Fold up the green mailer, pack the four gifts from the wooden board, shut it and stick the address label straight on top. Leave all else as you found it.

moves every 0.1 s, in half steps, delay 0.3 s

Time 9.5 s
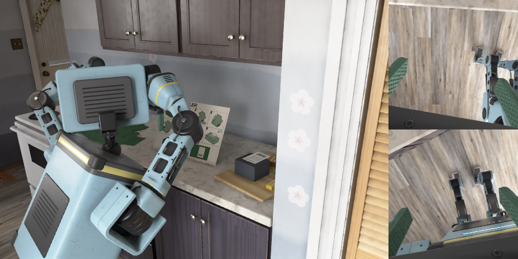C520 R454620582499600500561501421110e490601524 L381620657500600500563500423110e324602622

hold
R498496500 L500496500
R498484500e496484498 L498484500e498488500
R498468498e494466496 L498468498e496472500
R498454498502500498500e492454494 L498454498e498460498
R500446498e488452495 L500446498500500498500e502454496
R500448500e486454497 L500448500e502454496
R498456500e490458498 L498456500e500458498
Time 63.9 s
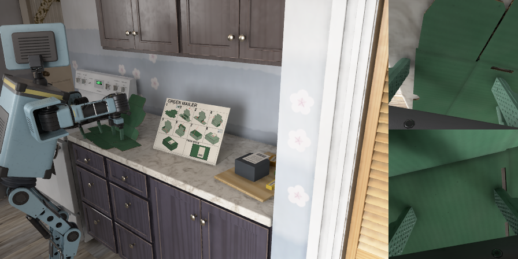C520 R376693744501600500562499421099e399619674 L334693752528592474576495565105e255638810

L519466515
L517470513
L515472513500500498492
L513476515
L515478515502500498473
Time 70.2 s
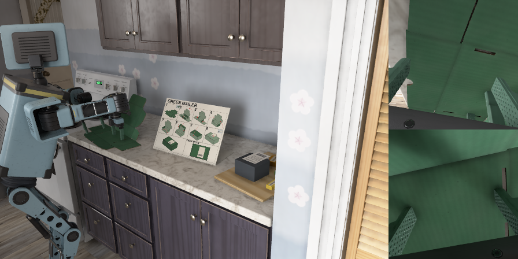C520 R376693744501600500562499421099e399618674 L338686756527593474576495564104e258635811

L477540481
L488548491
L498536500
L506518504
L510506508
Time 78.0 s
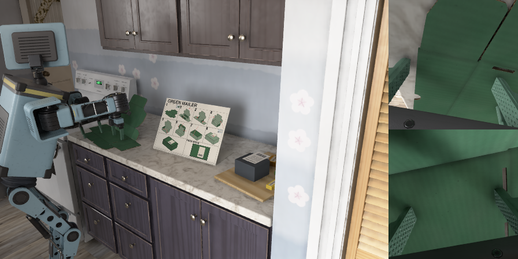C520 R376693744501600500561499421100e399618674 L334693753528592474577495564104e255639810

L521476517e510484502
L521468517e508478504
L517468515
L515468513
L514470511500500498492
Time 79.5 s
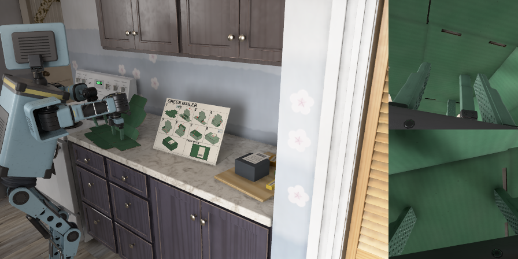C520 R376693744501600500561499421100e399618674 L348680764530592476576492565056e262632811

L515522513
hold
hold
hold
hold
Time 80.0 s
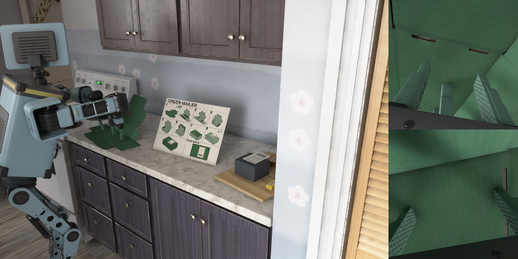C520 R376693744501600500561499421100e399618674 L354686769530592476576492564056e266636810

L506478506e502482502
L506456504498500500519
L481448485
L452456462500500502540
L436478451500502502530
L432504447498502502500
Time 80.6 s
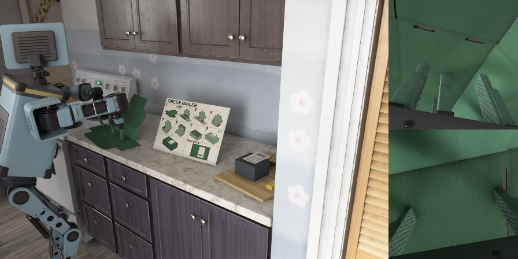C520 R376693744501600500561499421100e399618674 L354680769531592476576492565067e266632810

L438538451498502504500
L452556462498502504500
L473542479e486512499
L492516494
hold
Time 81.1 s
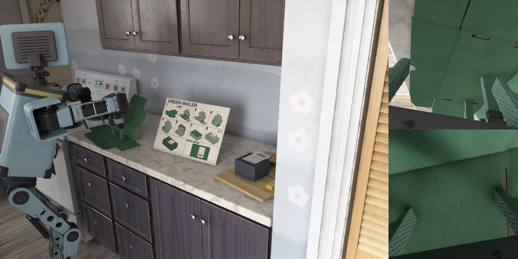C520 R376693744501600500561499421100e399618674 L337680755529592475577493564104e257632811

hold
L500518502
L496536500
L496542500500502500500
L496540498
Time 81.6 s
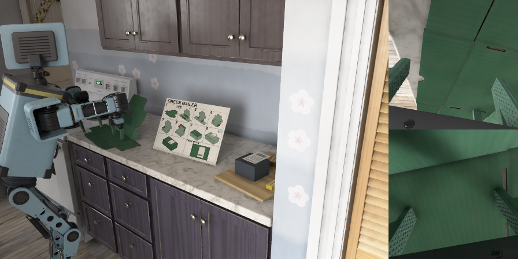C520 R376693744501600500561499421100e399618674 L335684753528592474577494564104e255633811

L498524500
hold
L502502502
hold
hold
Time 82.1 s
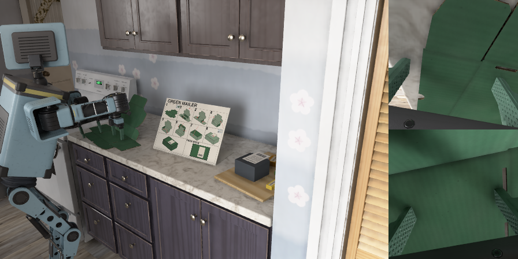C520 R376693744501600500561499421100e399618674 L333692753528592474578494563104e254638810

L504504504
L506506504
L506508504
L506508504
L508510506
L512510511500498500500
L515508513
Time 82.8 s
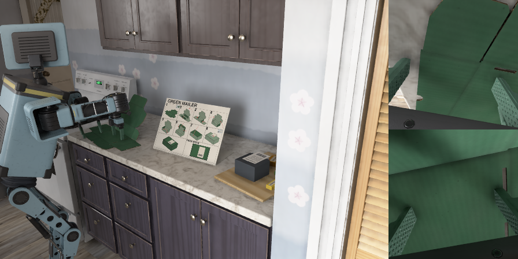C520 R376693744501600500561499421100e399618674 L334693753528592474578494563104e254638810

L519506517
L521506517
L517506513
L516506511
hold
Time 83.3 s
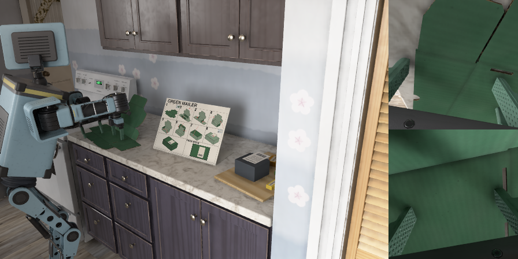C520 R376693744501600500562499421100e399618674 L335693754526593473578497563106e255638810

hold
L508500506502500498500
L512498509502498496500
L514496511504498494500
L512494509
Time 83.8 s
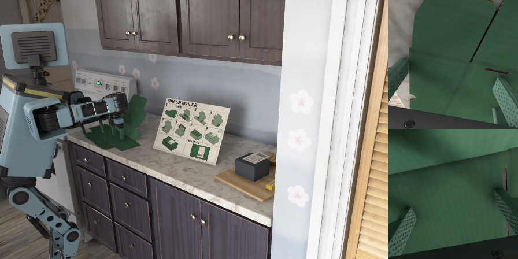C520 R376693744501600500561499421100e399618674 L336693755525593472578498563106e256638810

L512494509
L512494509
hold
L512498511
hold
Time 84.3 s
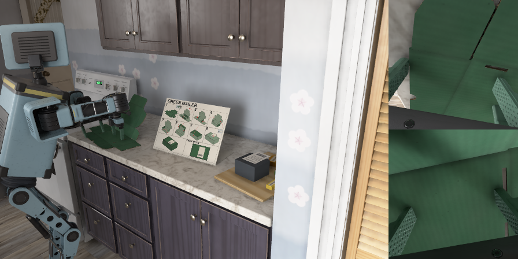C520 R376693744501600500561499421100e399618674 L336692755526593473578496562106e256638810

hold
hold
R498530494 L506496506
R498524494 L500494502
R498520494 L492494494
R500516494 L488494491
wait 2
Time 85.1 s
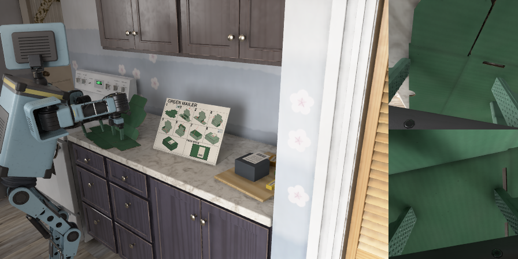C520 R376693744501600500561499421100e399618674 L336691755527593474578495563104e256637810

L500502500
R498516494
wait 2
L500502500
L500502498
hold
L500500500
hold
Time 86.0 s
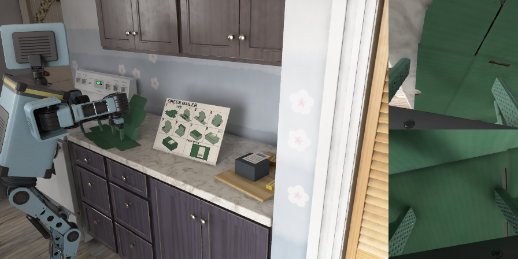C520 R376693744501600500562499421100e399618674 L335690754528592474577495563104e255637811

hold
R500516494
R502516496 B498500500
R506516500 B495500500
R510516502 B493500500
R514516507 B491500500
R516516509 L500502500 B489500500
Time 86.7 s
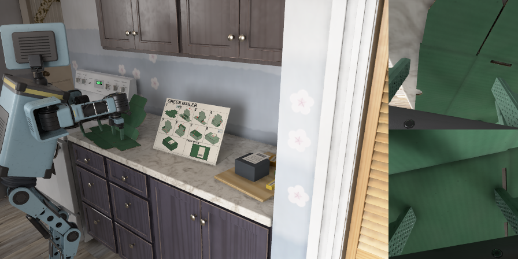C520 R376693744501600500562499421100e399618674 L334690753528592474577495563104e255637810

R520516511 B488500500
R522516511 B487500500
R523516513 B486500500
R523516515 B485500500
R525516515 B484500500
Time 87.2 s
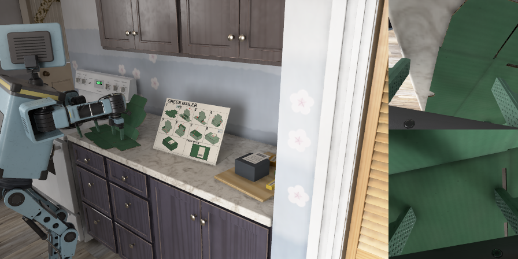C520 R376693744501600500562499421100e394619672 L329690750528593474577495563104e251637807

R525516515 B484500500
R523516513 B485500500
R521516513 B486500500
R520516511 B487500500
R518516509 B488500500
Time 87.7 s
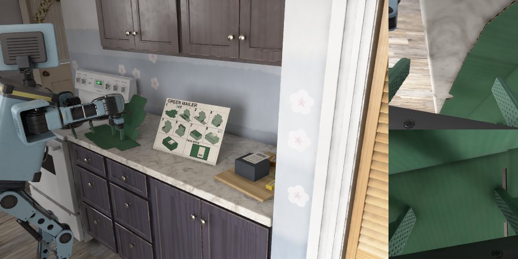C520 R376693744501600500562499422101e385621670 L323690744528593474577495563104e244637802

R514516507 B490500500
R512516505 B492500500
R508516502 B494500500
R504516500 B496500500
hold
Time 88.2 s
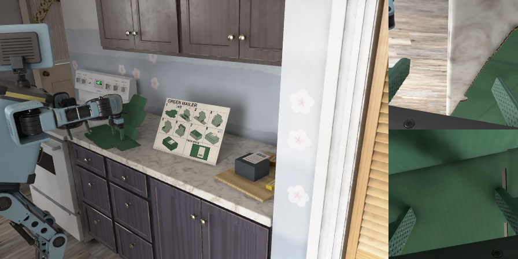C520 R376693744501600500562499421101e378622669 L318690740528593474577495563104e239637798

hold
hold
R490502492500500500500 L504500504
R481502483 L506500506502498498500
R473502479 L508500504504498496500
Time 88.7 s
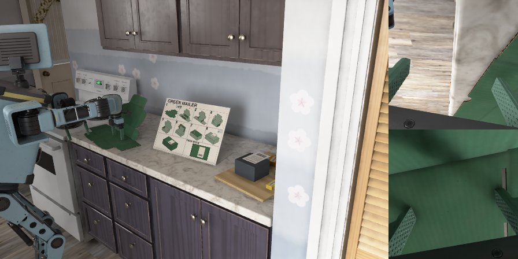C520 R376693744501600500562499421101e375623669 L317690740528592474577495563104e237637797

R471502477 L506502504502498496500
R473502479 L506502506502498496500
R475502479 L506500508
R473502479 L506500506502498498500
R475502479 L506502506502498496500
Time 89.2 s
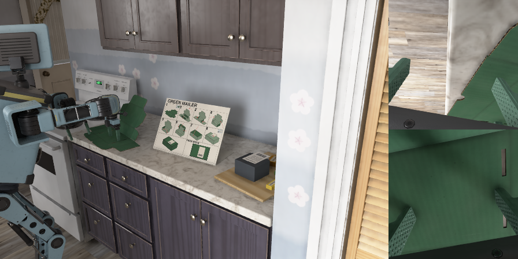C520 R370693740501600500562499422101e378621666 L318690741530592476576492564104e237637797

R485502487 L506502504
L506502504502498498500
R502512502
R504520502
hold
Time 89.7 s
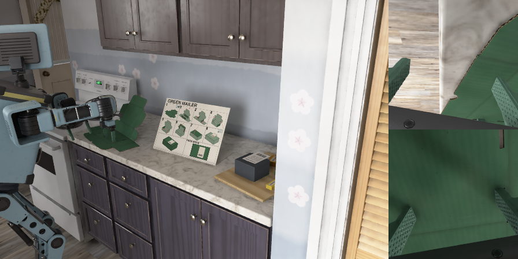C520 R365693735501600500562499421101e380620662 L320690743533592478575488565104e237638797

R504520502 L502502502500500500500
hold
hold
hold
hold
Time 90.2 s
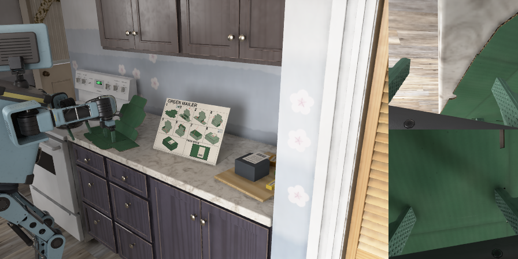C520 R365693735501600500562499421101e380620662 L320690742534592479575487565104e237638797

L504500504
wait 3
R504526502 L512474547496504502460
R504530502 L522448591492506504460
L529442611492504502460
L533450612492504498460
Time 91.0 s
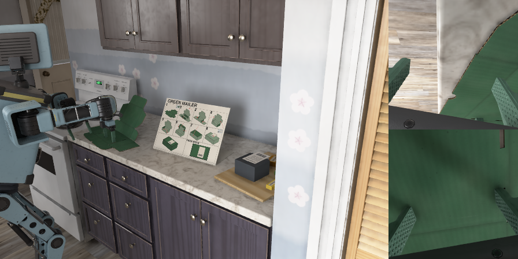C520 R365693735501600500562499421101e380620662 L320690743533592478575488565104e237638797

L543466612492500492460
L553484616495494486460
L559496617497492480460e512502501
L563498615497492478500
L573512605495490476500
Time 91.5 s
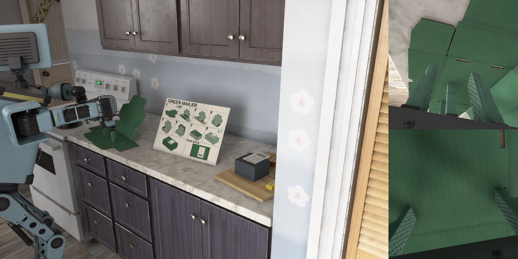C520 R365693735501600500562499421101e380621662 L329677773535589471576491564033e233632798

L586528592495488476500
L594542582495488476500
L593544574495488476500
L560532547497492484500
L523514517500496494500
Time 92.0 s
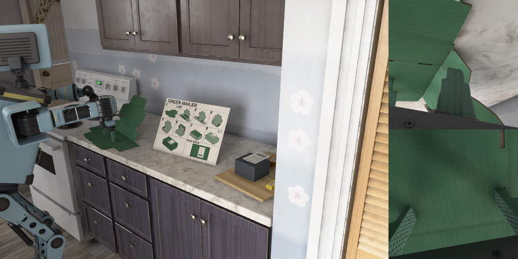C520 R365693735501600500562499421101e380621662 L348680800555578471567479571000e242636797

hold
hold
hold
hold
L504504502
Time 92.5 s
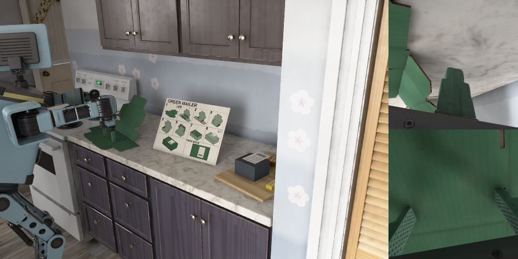C520 R365693735501600500562499421101e380621662 L358685808564572472562474574000e252642794

L504506502
hold
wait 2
L529520481
L548536458
L522532447
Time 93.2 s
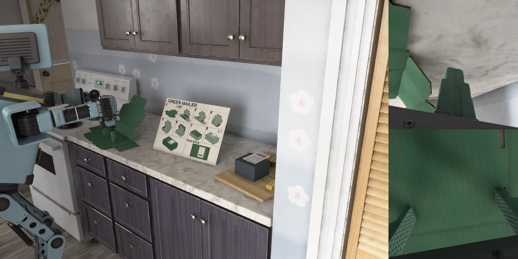C520 R365693735501600500562499421101e380621662 L358685808564572472562474574000e252642793

L480514451
L454506452500500502500
L449516438498504506500
L465524426496508510500e468494507
L492522418495510514516
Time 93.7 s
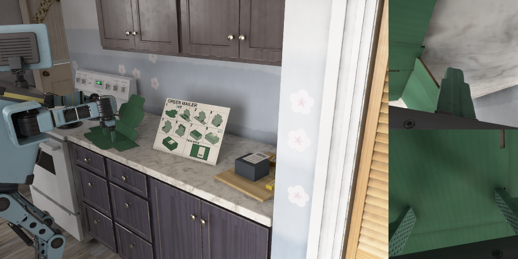C520 R365693735501600500562499421101e380621662 L360688797565571473561472574000e252644793

L522514415507510520500
L540518418519508527531
L549500440523502523500
L548494448519502515500
L531496469514500509500
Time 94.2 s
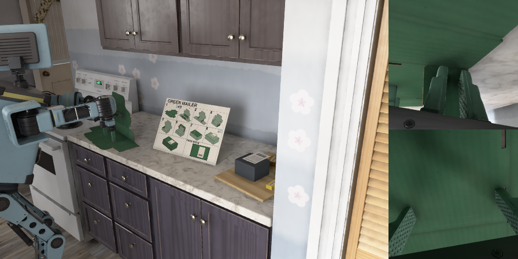C520 R365693735501600500562500421101e380621662 L356690778554579472568479570022e247642795

L508500496504500502466
L477504529488502493500
L452508554477502485500
L439502567477500483500
L437490565483496487530
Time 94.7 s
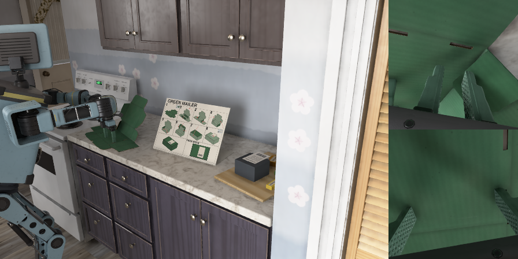C520 R365693735501600500561499421100e380620662 L362689770547586481570477567017e261637792

L440474545486478497500
L447460524488458507500
L462454506487444511500
L474456499483438511500
L486464495482434507504
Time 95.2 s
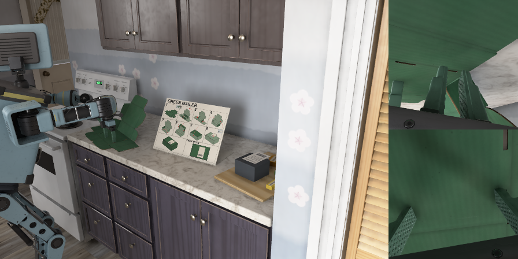C520 R365693735501600500561499421100e380620662 L346686784557578473560483578023e239640796

L508478494480432503500e504510498
L528490491476430497500e526544493
L551506488474424491500e551576482
L564516491473422487500e569582475
L548514494480446489500
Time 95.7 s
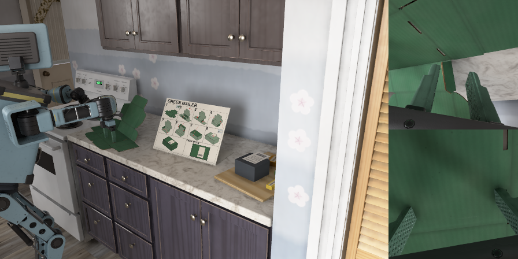C520 R365693735501600500561499421100e380620662 L342676783562579497504500600034e231635797

L520508499492476496500
hold
hold
hold
hold
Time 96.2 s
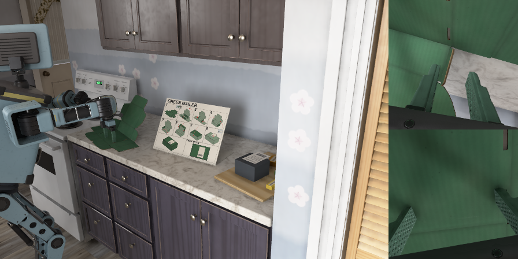C520 R365693735501600500561499421100e380620662 L352677781565575516459516590034e243649793

hold
L500504504
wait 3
L524518507502502500500
L546532510502504498500
L554540510502504498500
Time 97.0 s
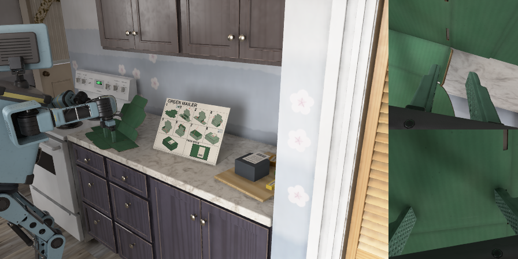C520 R365693735501600500561499421100e380621662 L352677781565575516460516590034e243649793

L550536512504504498500
L530524509502502498500
hold
L502502502
L502502502500500500466
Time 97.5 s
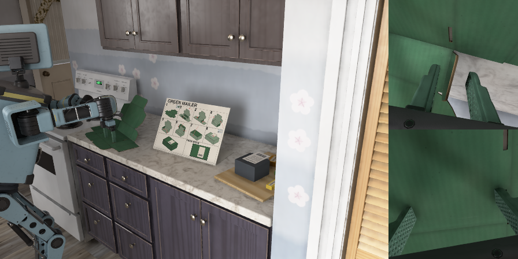C520 R365693735501600500561499421100e380621662 L362684783566574515463514592034e250653790

hold
hold
hold
hold
hold
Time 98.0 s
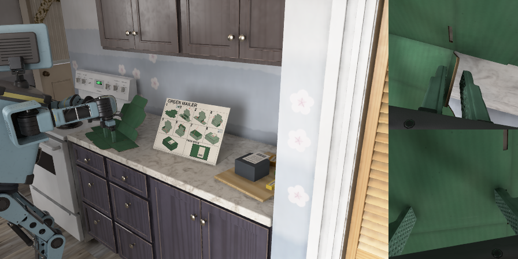C520 R365693735501600500561499421100e380621662 L363685783567573515463514592012e251653790

R498528500
R498512500
R498494500
R498476500
R500462502 L496504504
R500474500 L482504497500498500500
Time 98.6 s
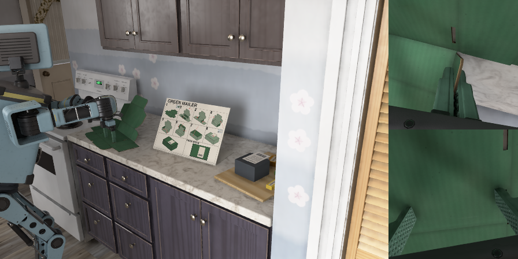C520 R365693735501600500561499421100e380620662 L363685782567573514465514592003e251653790

L466504492500496500500
R494502508 L458504492500496502500
R489502518498500500500 L458504492
R485502521 L458504492502498502500
R485502519498500500500 L458504492502496502500
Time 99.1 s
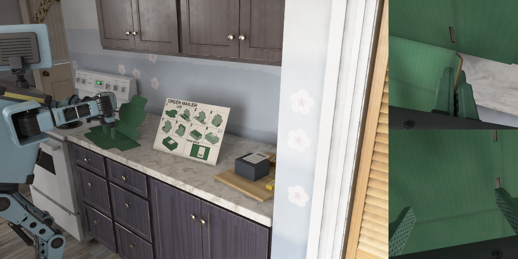C520 R365688735501600500562499421101e381617662 L359685782567572516462515591002e247654790

R487504517498500498500 L458504490
R489504518498500498500 L462504490500498502500e470490505
R491502512498500500500 L476504495
hold
L500504500500500502500
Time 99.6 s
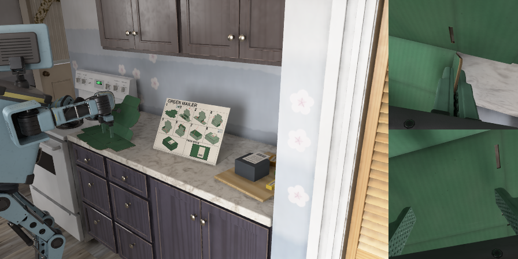C520 R362688740502600498562498421101e376618667 L348685780566572519459515590002e238654792

hold
R500502500
hold
hold
R500504502
